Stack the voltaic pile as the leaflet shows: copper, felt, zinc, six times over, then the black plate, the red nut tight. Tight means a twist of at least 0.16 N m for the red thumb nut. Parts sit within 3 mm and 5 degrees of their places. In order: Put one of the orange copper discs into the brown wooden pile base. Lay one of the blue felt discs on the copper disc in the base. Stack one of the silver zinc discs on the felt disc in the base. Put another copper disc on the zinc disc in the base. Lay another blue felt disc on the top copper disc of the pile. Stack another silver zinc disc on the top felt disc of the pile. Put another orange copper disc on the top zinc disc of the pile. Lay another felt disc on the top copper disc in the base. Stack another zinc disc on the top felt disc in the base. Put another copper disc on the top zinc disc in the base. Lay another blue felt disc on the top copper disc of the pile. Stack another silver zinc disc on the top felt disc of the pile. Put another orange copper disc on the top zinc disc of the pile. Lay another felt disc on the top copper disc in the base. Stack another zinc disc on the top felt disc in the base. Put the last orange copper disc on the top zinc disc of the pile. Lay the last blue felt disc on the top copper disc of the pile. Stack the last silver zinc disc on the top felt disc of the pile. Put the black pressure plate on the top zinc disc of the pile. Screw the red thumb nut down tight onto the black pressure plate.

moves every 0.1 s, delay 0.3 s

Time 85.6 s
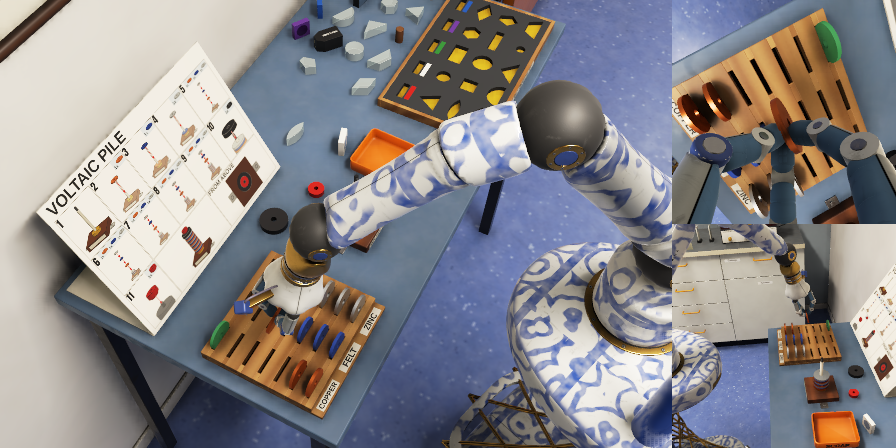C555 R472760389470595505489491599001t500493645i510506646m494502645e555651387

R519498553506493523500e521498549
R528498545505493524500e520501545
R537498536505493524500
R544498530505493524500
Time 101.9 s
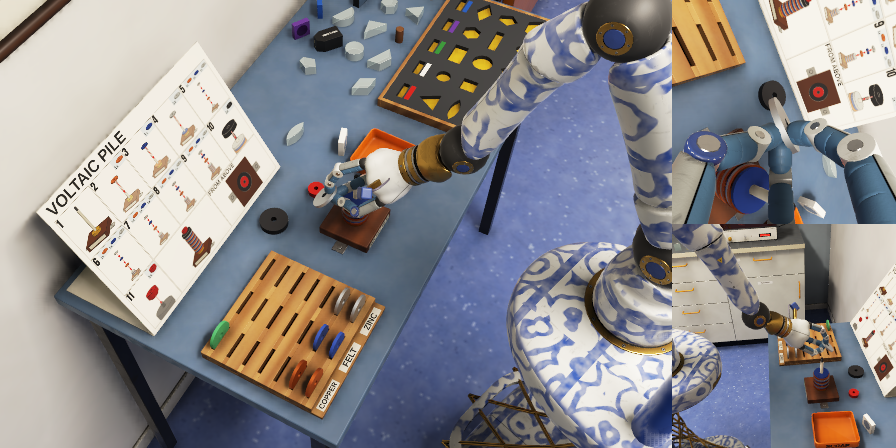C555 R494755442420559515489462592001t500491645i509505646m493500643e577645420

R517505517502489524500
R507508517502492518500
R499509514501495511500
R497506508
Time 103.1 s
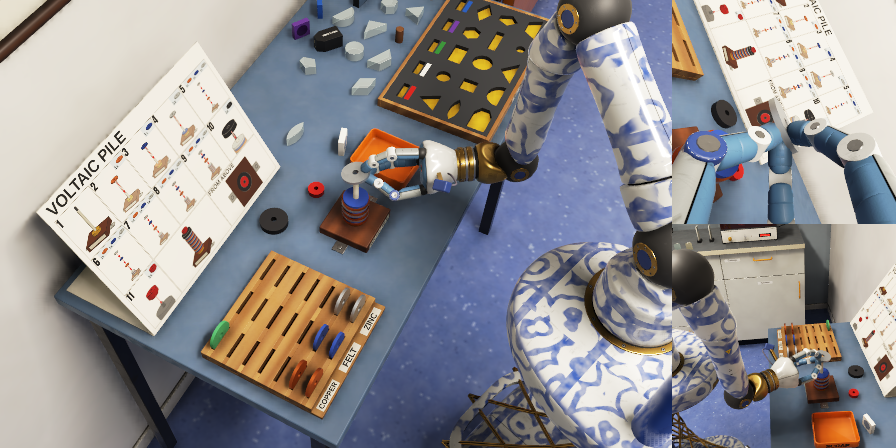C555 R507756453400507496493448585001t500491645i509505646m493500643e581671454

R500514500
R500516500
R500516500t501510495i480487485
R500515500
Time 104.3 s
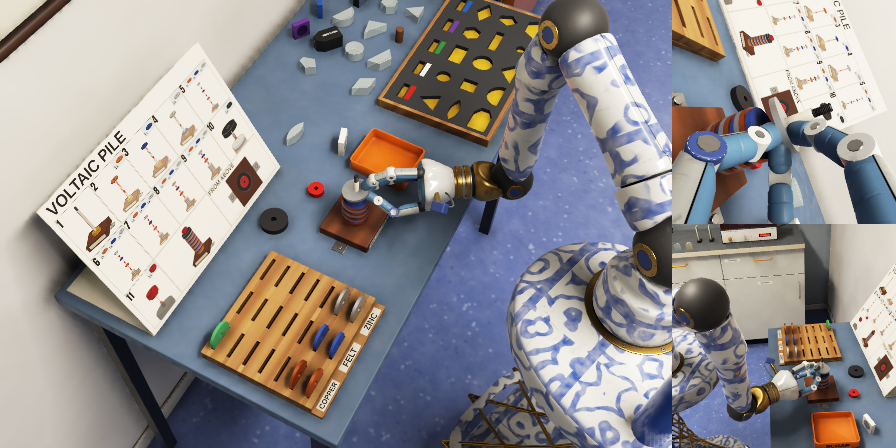C555 R507768453400507496493444583001t500491645i509505646m493500643e578683460

R503500500t500498500i501501500m499501500
R506499500t500498499i501500499m498501499e500499499
R510497499500500499500i501500499
R508491493498501495500
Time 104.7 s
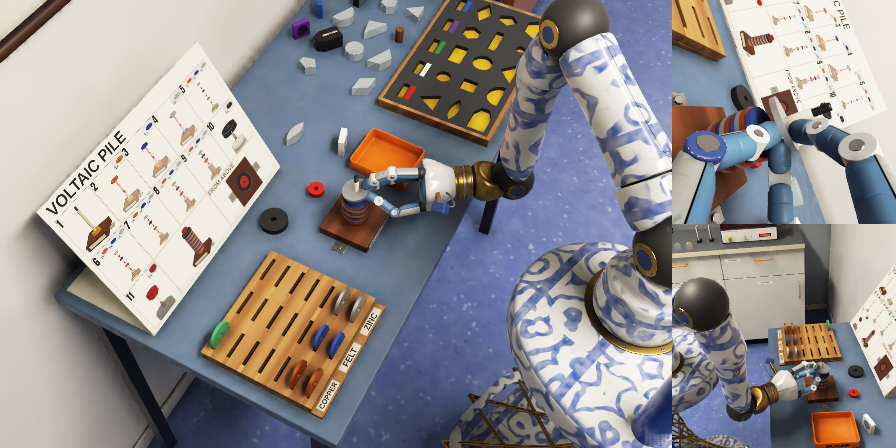C555 R508768453400507496493444583005t500489646i511507647m492501644e578682460

R503485485495502490500
R489487475494503484500t500499501i501501500m498503502
R475492469493503480500t500498501i501501500m497505502
R465496467492504477500t500498501i501501500m497505502
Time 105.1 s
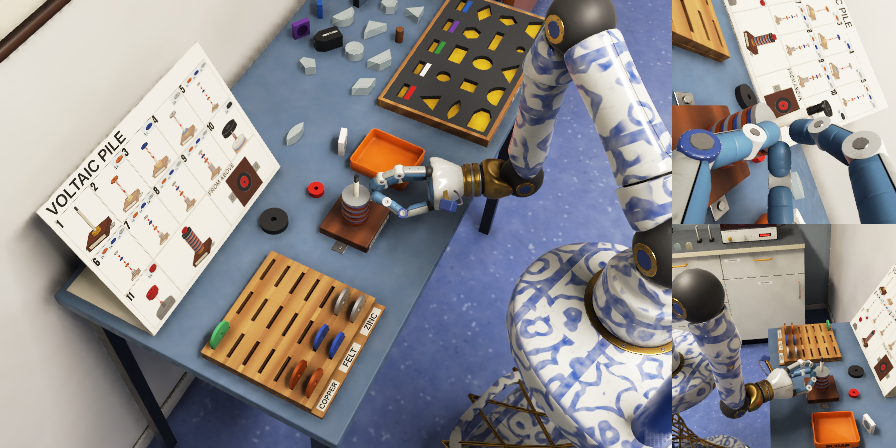C555 R511765451401513497491446584007t500488645i512507646m490501643e579678458

R460499468492504476500t500498501m498504502
R460500466493505475500
R462499464494506475500m499501501
R467498459494506475500
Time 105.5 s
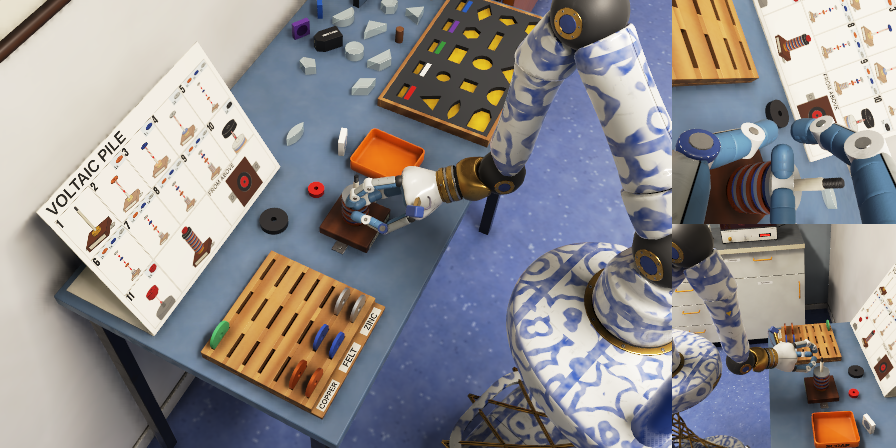C555 R500763438409542499481460590012t500486646i513508646m488506645e574659440

R473499455495506474500
R481500449495507474500
R488500444496507475500
R493501440496508475500e481501446
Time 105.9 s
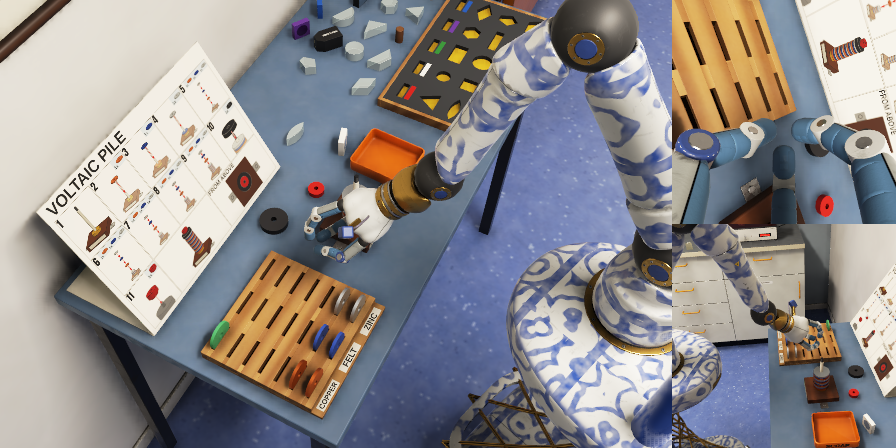C555 R485764421430572500477477595014t500485646i513508646m487508646e569649419

R496502439497509475500e479508454
R496506443498509476500
R494511449498509478500
R493518460498508480500
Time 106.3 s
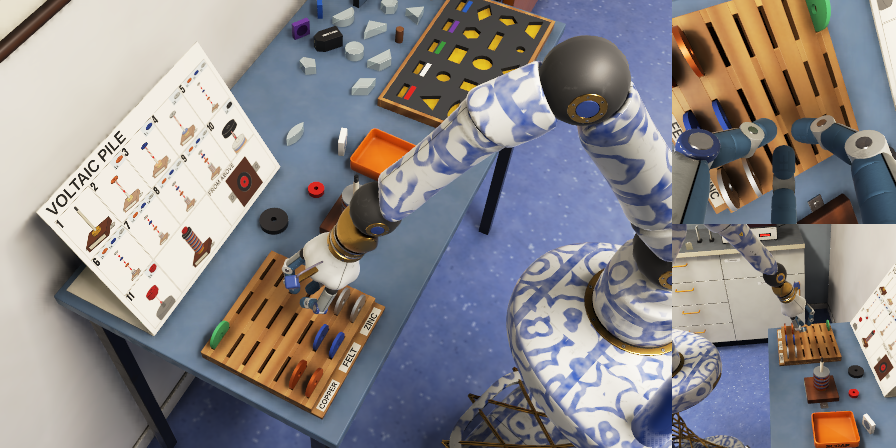C555 R481765395462592500482492598014t500485646i513508646m487508646e561647397

R494523472498507483500
R496522485498505490500
R499517495499502496500
R501508500
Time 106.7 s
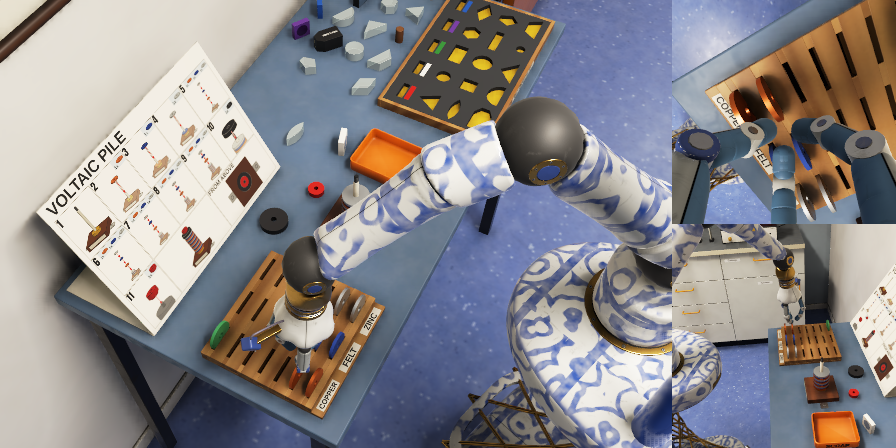C555 R480772374493600501493499600014t500485646i513508646m487508646e549657384

hold
R500500501
hold
R500501500t500502500i498499500m502499500
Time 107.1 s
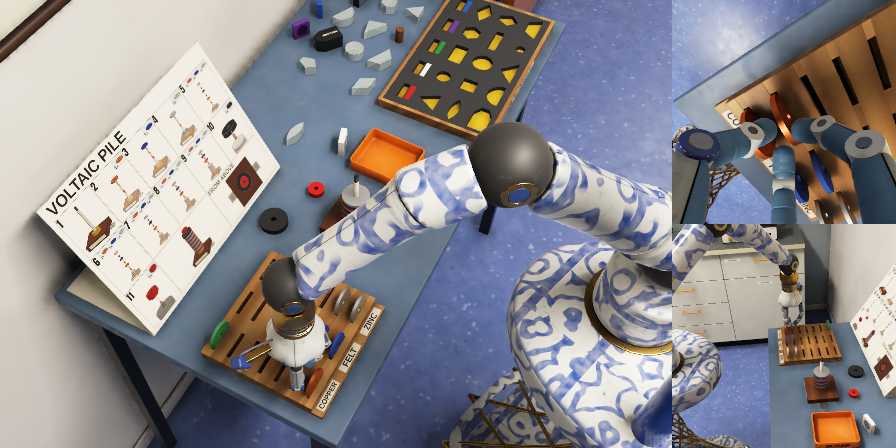C555 R479777372500600500496500600014t500485646i513508646m487508646e543665382

R500504500t500504500i496498500m504498500
R500507500t500504500
R500505500t500504500i496497500m504498500
R501502500t500499500i500499500m504498500
Rt500504498i493496496m506497497
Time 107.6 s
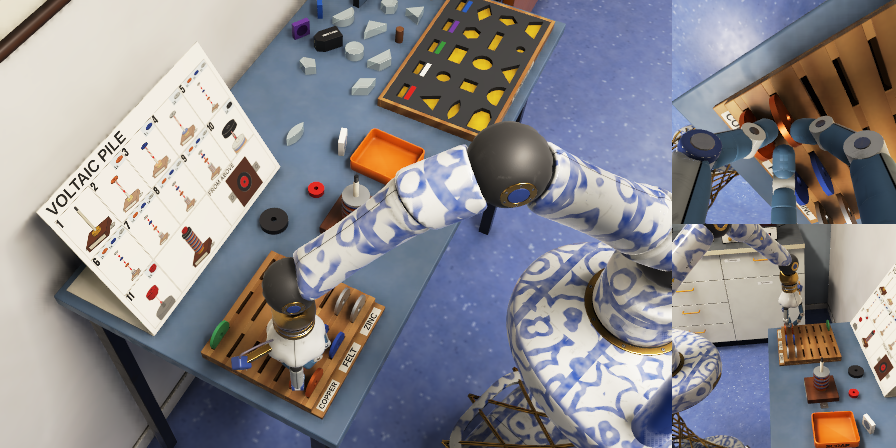C555 R479779372500600500496500600010t500488646i511507647m489506647e542666382

Rt500510495i486492491m513493492
Rt500515492i480489487m517491487
Ri481489487
Ri480488487m515493489
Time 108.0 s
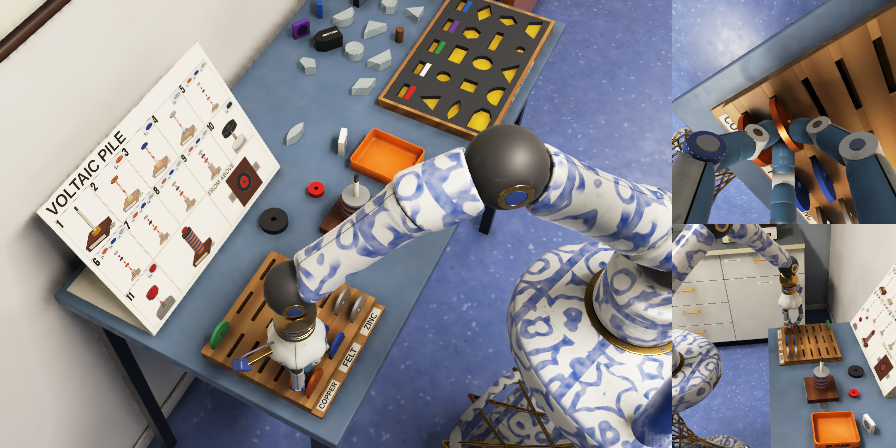C555 R479780372500600500496500600006t500489646i511506647m491504647e542666382

R500498500m515493490
R500494500
R500488501500499501500i481488487
R501478502501498504500
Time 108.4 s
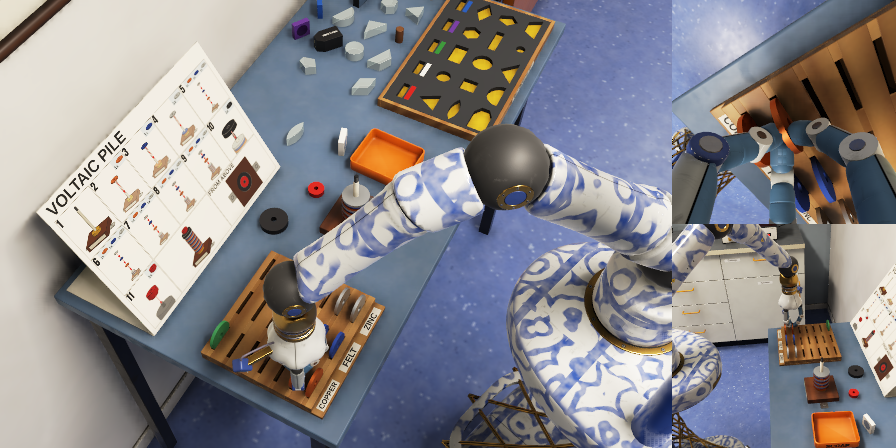C555 R479780372500600500496500600001t500492645i510506646m494502644e542666382

R501469506502497508500
R500465518503496514500
R500465532503494519500
R499471547503494520500
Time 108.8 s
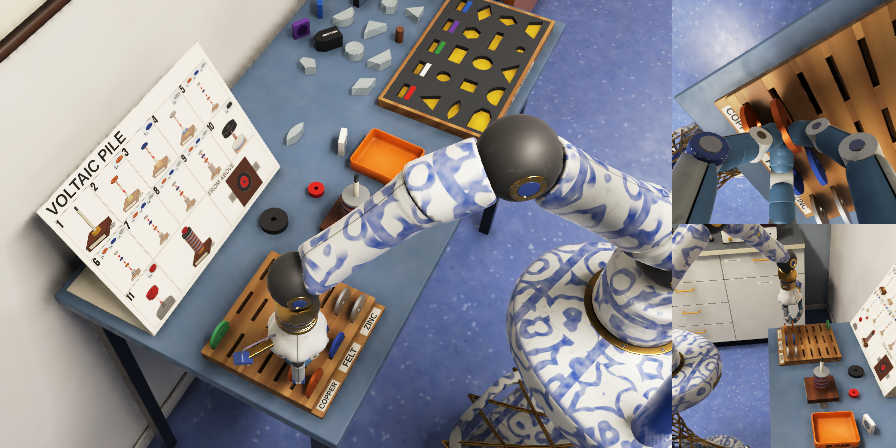C555 R479773372495600501494499600001t500492645i509506646m494501644e545662382

R498480557504494521500
R499489562505493522500
R502494564505493522500
R508496562505493523500
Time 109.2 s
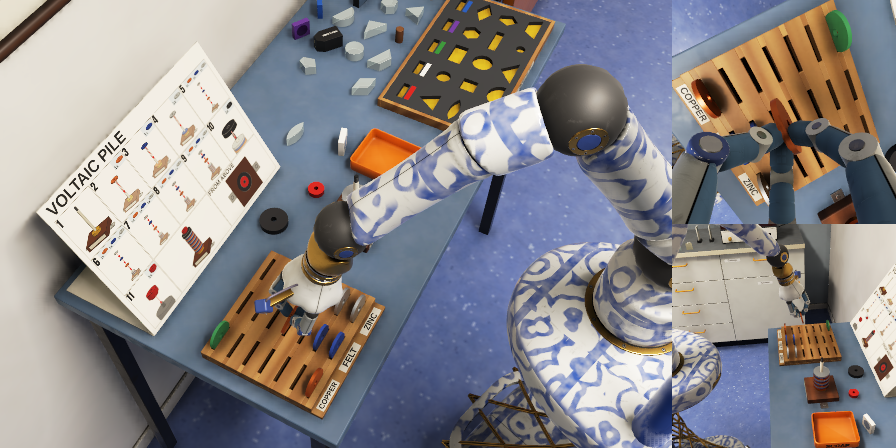C555 R477759389467594503487492599001t500492645i509506646m494501644e559649387

R515498559505494524500
R525498550505494525500e521504548
R533498541505493525500e518508542
R541499533505493525500e514512541
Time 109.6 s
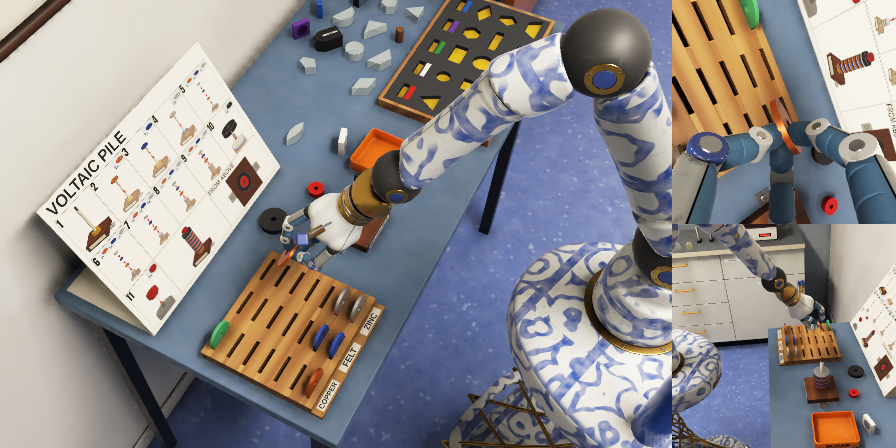C555 R478756416437577505482479596001t500492645i509506646m494501644e568644404

R546499530505493525500e512520546
R545499528505494525500e511527552
R540501527505494524500
R528504529505494521500
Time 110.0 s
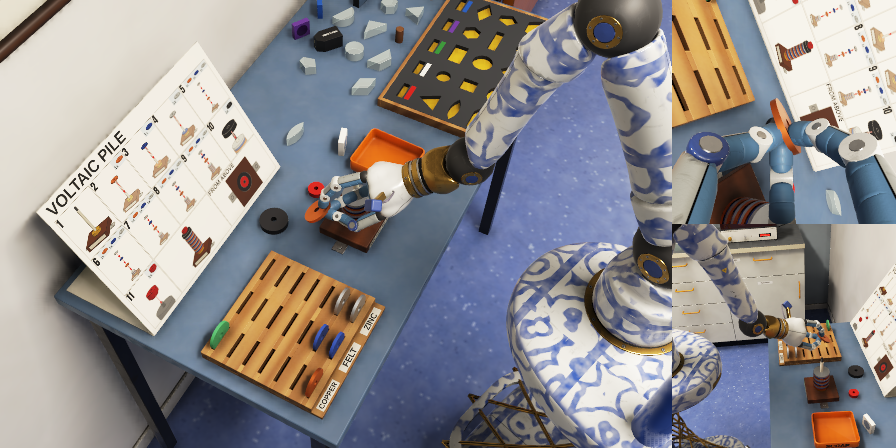C555 R493754434413548503483465592001t500492645i509506646m494501644e576647424

R517506531504495519500
R505508525503497513500
R497509516502498507500
R496505507
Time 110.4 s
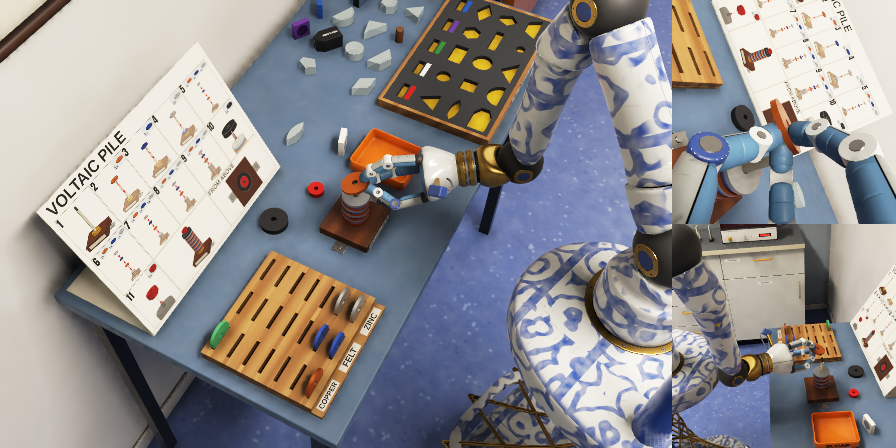C555 R508753447402517497490453588001t500492645i509506646m494501644e581660445

R499502502500500501500
hold
hold
R500501500504500500500
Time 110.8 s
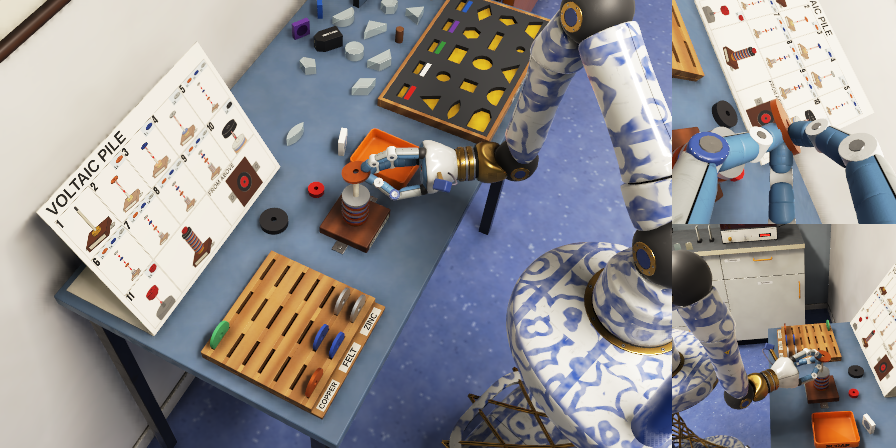C555 R507756453400507495492450586001t500492645i509506646m494501644e582671454

R500501499507500500500
R500503499
R500506500
R500509500
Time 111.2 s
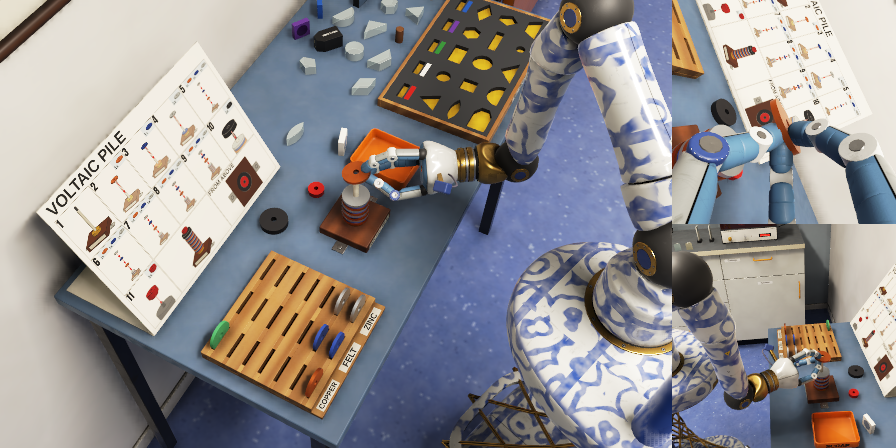C555 R507756453400507495492447584001t500492645i509506646m494501644e582671455

R500512500
R500514500
R500515500
R501514500
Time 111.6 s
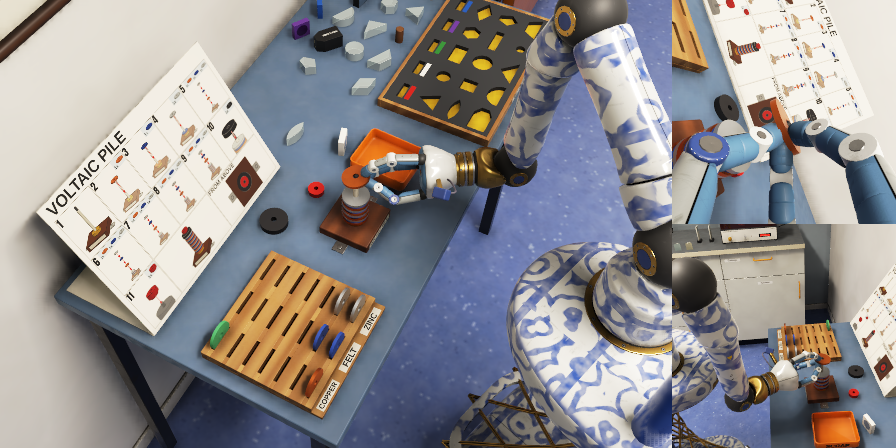C555 R507759453400507495492445583001t500492645i509506646m494501644e581673456

R500511500
R500506500
hold
hold
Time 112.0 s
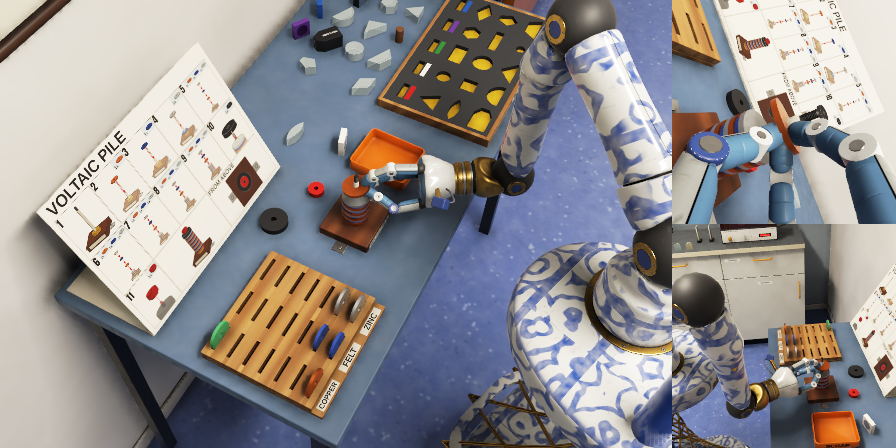C555 R507766453400507495492445583001t500492645i509506646m494501644e580680459

hold
Rt500506497i490494495m508497496
R501500500t500501500i499500500m501500500
Rt500499500i501500500m499500500
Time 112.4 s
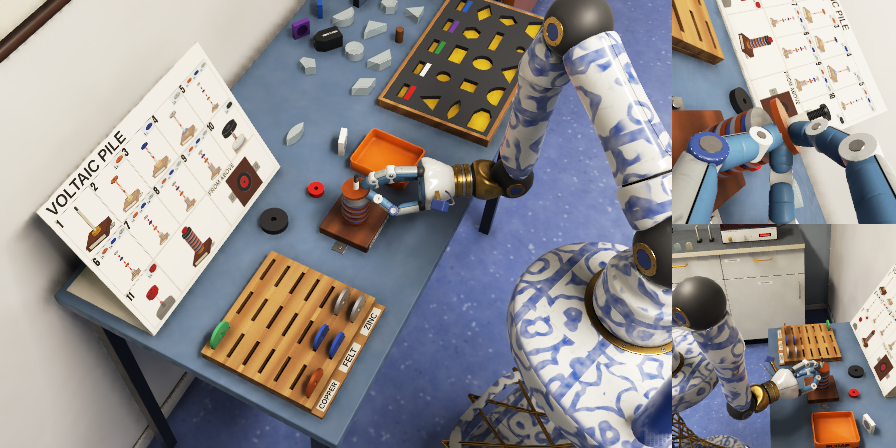C555 R507767453400507496492445583001t500492645i509506646m494501644e579681460

R502500500t500498499i501500499m499501499
R507499500t500498499i501500499m498501499
R510497499500501499500i501501499
R508490492498502493500t500499500m498501500
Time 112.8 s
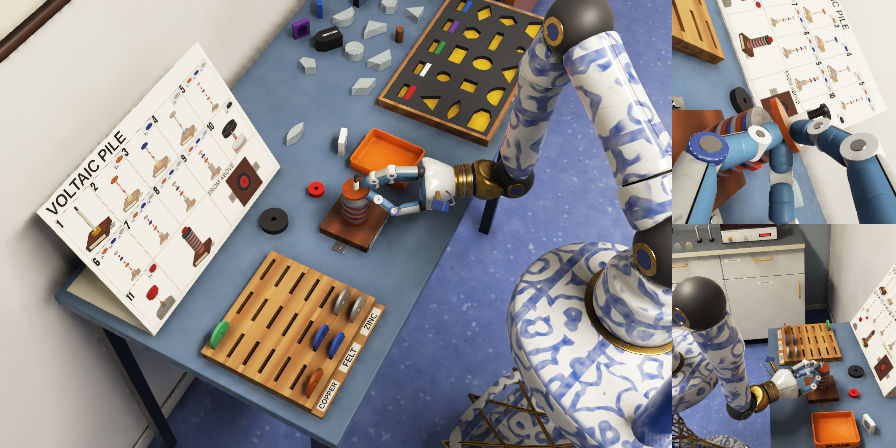C555 R508767453400507496492445583005t500490646i511508647m492502645e579681460

R501485484496504486500m499501500
R487488479494505480500t500498501i501500500m498502501
R474494477493506476500t500497501m498503501
R467498477493507474500t500497501m497504502
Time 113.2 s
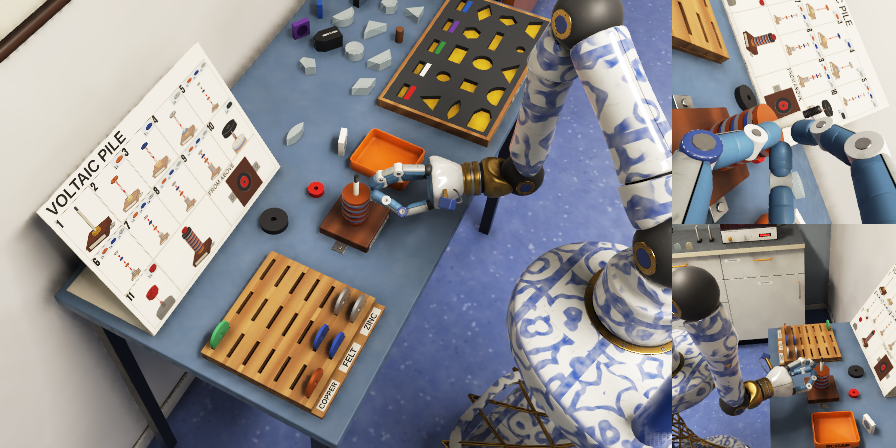C555 R511764451401515498490448585008t500489645i512508646m490503644e581677458

R466500477493507474500t500498501
R469500475493508474500
R472500471493508474500
R478501463494508474500
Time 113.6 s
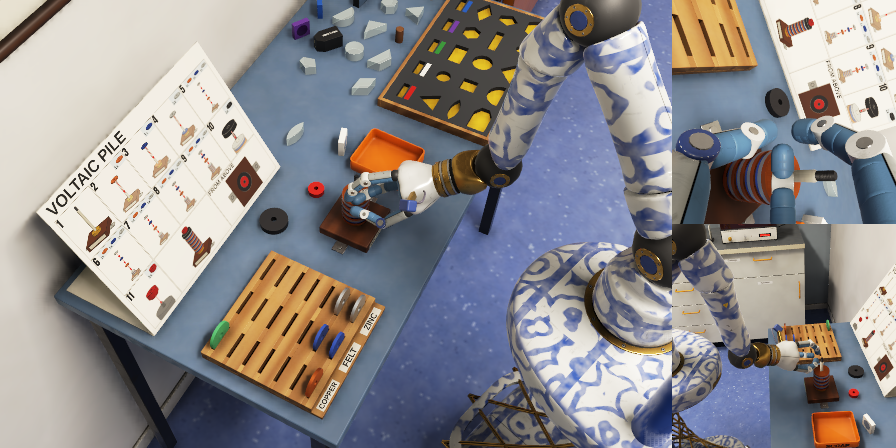C555 R500763441413548503482461590013t500486646i513508646m488506645e576656438

R484501456494508473500
R491502448494508473500
R496503443494508474500e479500450
R497505443495508474500e477508460
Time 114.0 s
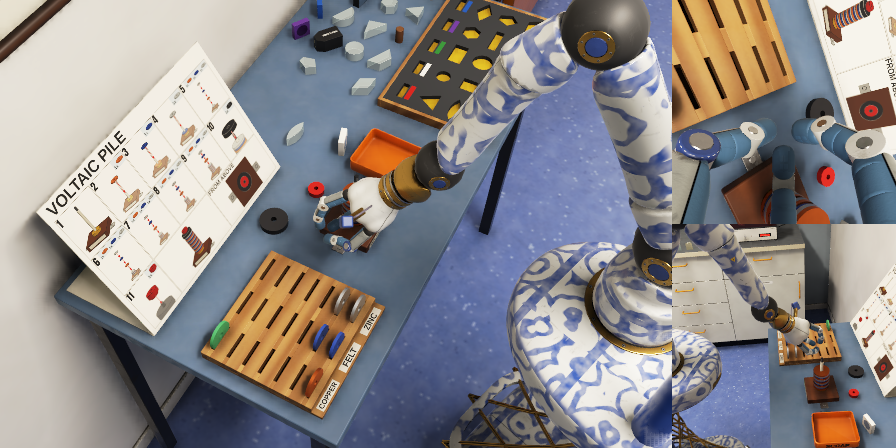C555 R489765426438578506481478596014t500485646i513508646m487507646e571647418

R497510446495509474500
R496519455495509475500
R495525467496507478500
R496524483497504486500
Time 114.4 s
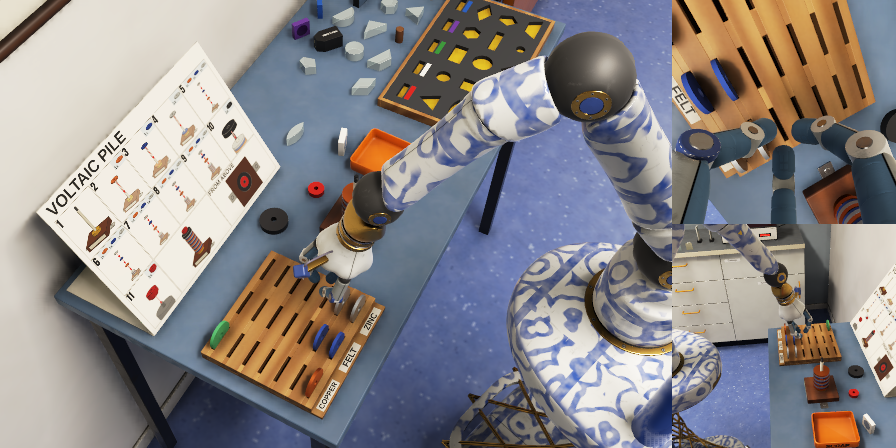C555 R489767401473596504488493599014t500485646i513508646m487507646e563647398

R499518495
R501509500500501499500
R500503501500500500500
hold
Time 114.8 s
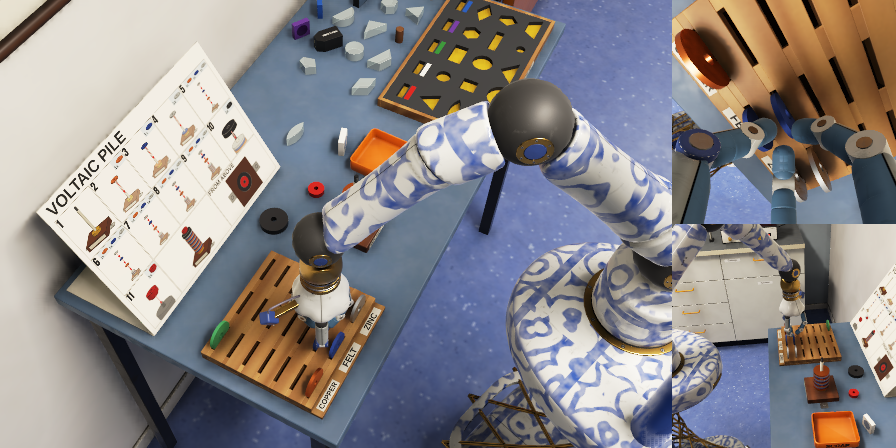C555 R488777388500600500496500600014t500485646i513508646m487507646e548658392

hold
hold
hold
R501504500t500505500i497498500m504498500
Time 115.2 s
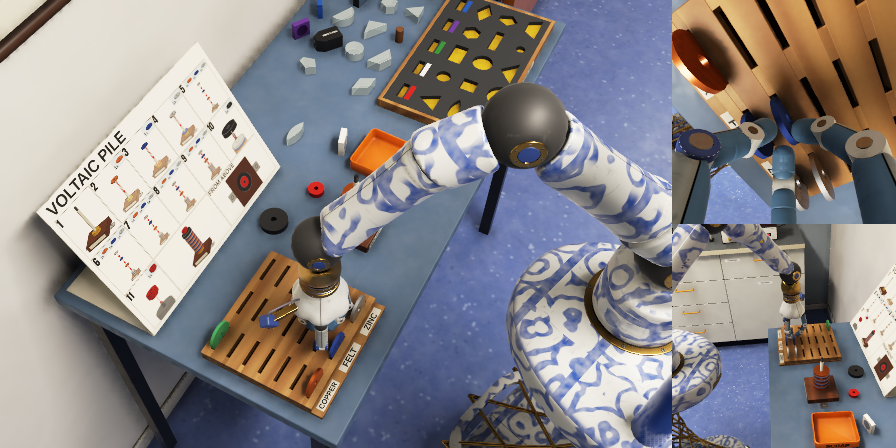C555 R488778389500600500496500600014t500485646i513508646m487507646e547660392

R501508500
R501506500t500505500i497498500
Rt500499500i501500500m504498500
Rt500499500m504498500
Rm504498500
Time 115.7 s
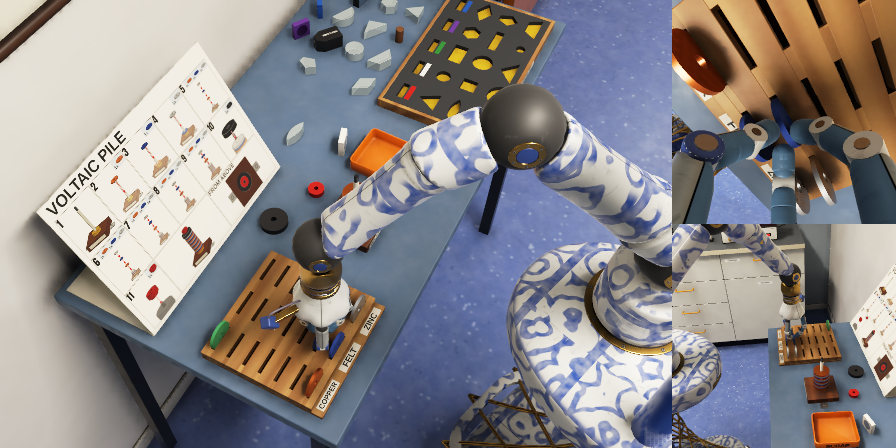C555 R488780388500600500496500600009t500488647i511507646m489506646e546660392

hold
Rt500504498i494497497m505497497
Rt500509496i488493494m510494493
R500499500t500512494i484491491m514492490
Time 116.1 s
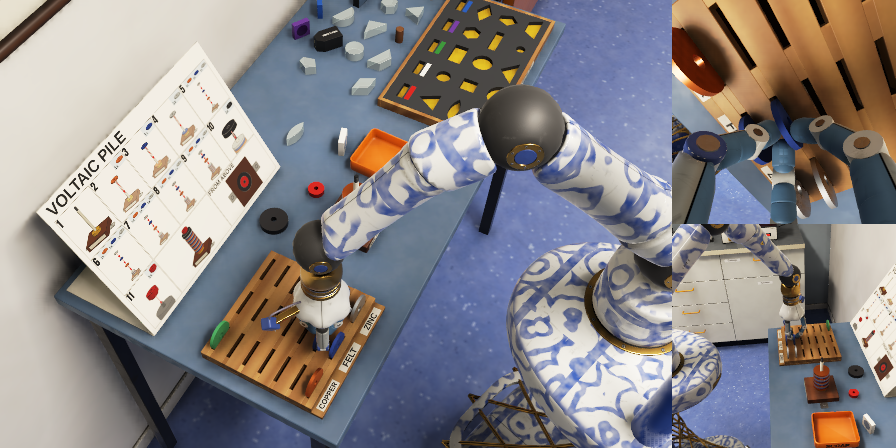C555 R488780389500600500496500600007t500488647i513507647m492504647e546661392

R500494500m513493491
R500487501500500501500t500509495
R500477503502499506500
R500469508503497512500
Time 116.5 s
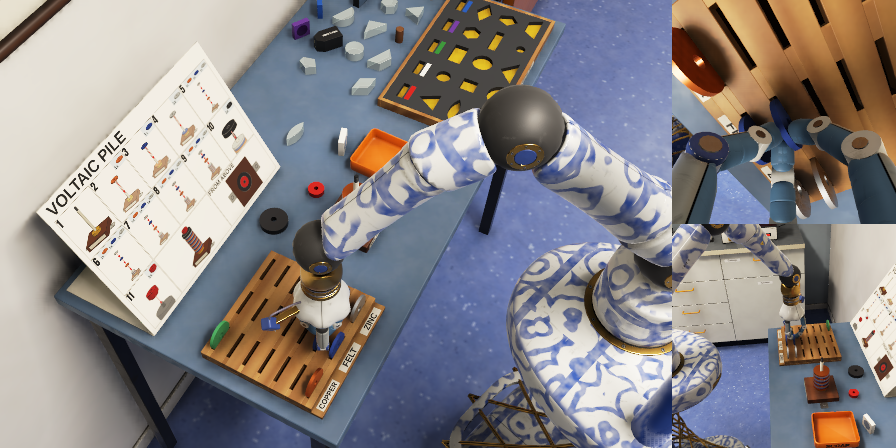C555 R488780389500600500496500600002t500491645i511506646m494502646e546661392

R499464522505495518500
R497465539507494522500
R496472552507494523500
R497480559507494524500
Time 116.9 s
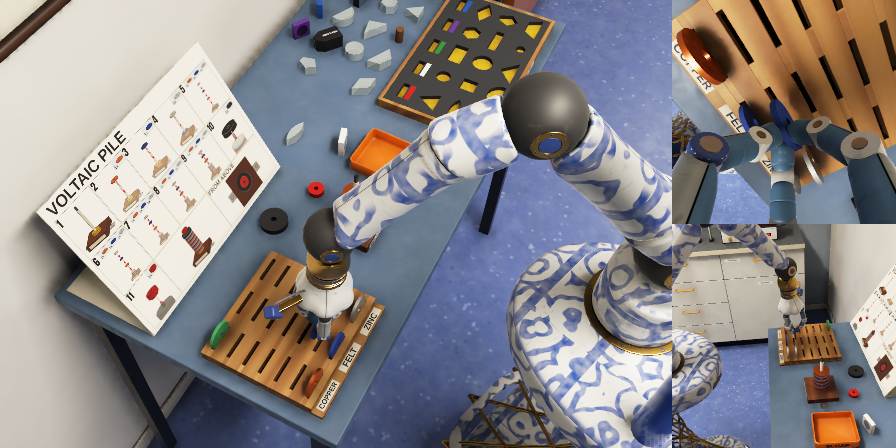C555 R488771390490599502494497600002t500492645i511506646m494502645e553653391

R500488562507493524500
R505494560507493524500
R513496552507492525500e518503546
R520497542506492526500
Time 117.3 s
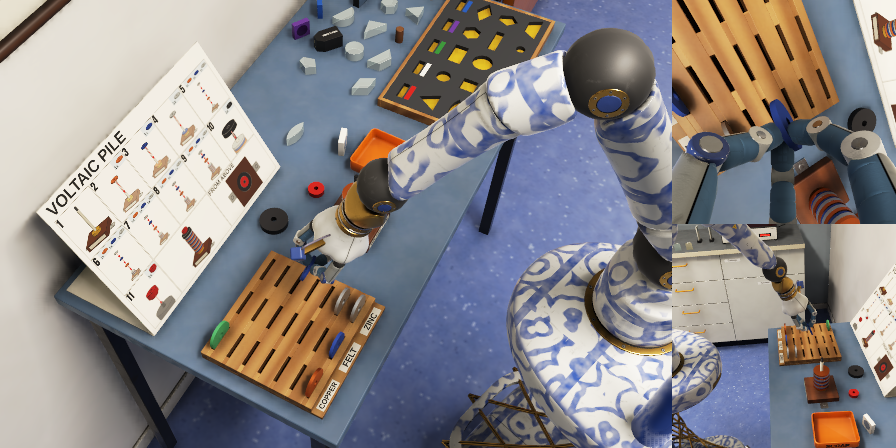C555 R485758412456589509488484598002t500492645i511506646m494502645e568643398

R528498530505492526500
R535499522506491526500
R538500517505491526500
R537501516505491525500
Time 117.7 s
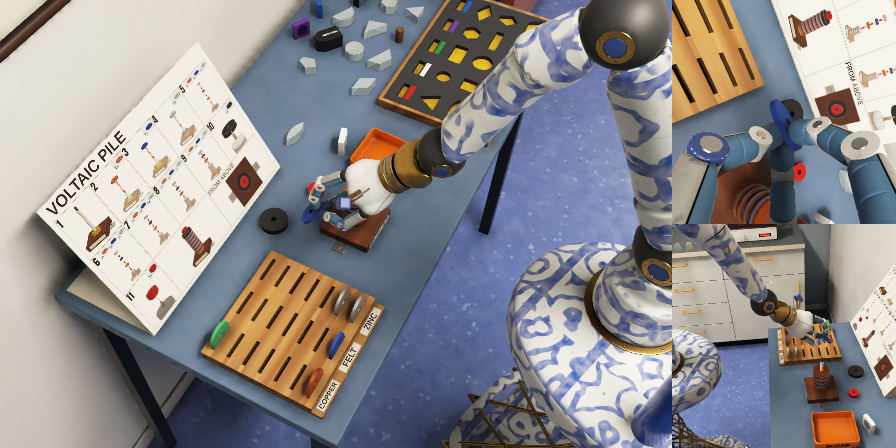C555 R489755435426566510486469594002t500492645i511506646m494502645e576644417

R529503521504491525500
R519505525504492524500
R507508522503494517500
R497509515501496510500
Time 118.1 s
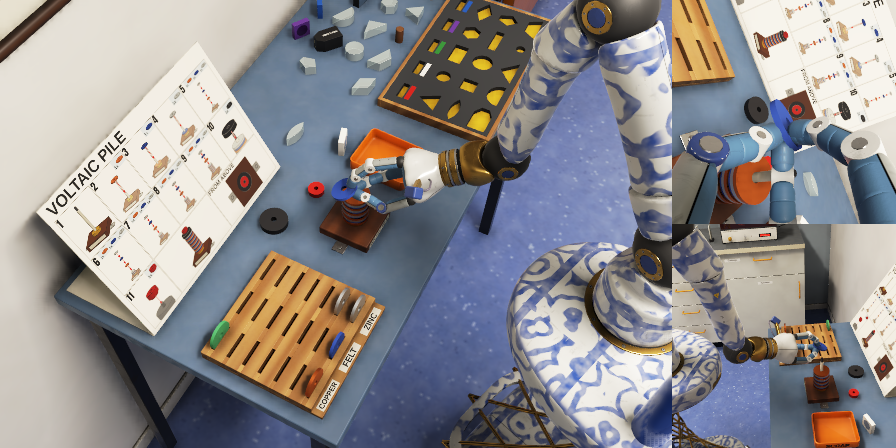C555 R504754444406533503488457589002t500492645i511506646m494502645e580653436

R495507507
R499503502500500501500
hold
R500500500
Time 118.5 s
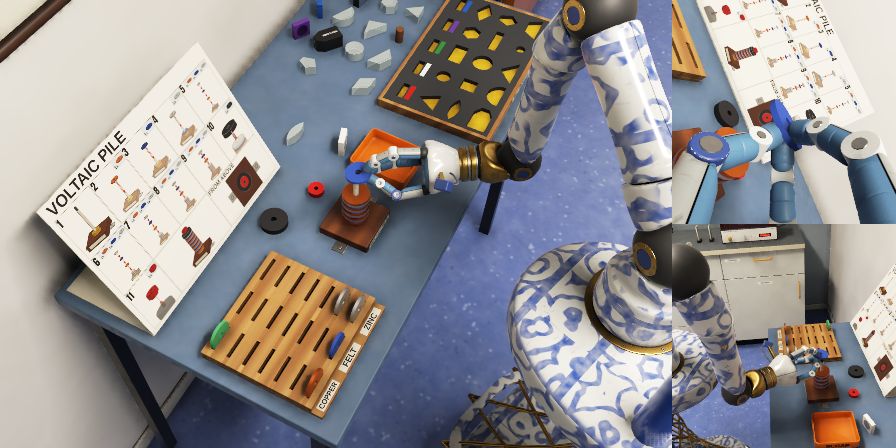C555 R507755452400508495492450587002t500492645i511506646m494502645e582670453

R499501501m513494492
R500505500
R501509500
R501513501
